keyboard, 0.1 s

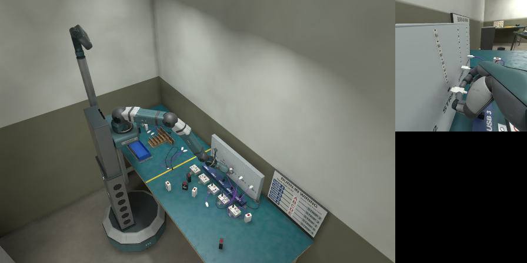R 252 1501 1343, 61 69 38, 57 -4 -82, 4, tips 17 32 107, 18 59 109, 6 45 63. Base. Camera 1617, 1 65 76, 100 -1 0

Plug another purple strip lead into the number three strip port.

> d2 w1 q1 x4
